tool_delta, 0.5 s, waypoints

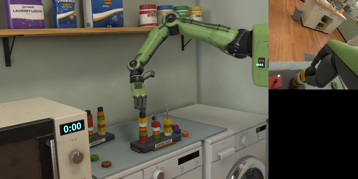R 22 326 1293, 0 100 0, 7 0 -100, 17, tips 15 23 124, 16 67 125, 7 44 70, -10 41 62. Base. Camera 508, -1 17 99, 100 5 0

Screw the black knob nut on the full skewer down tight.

R500500500500500500487t485510500i514491499m500500500r500500500 B500500500
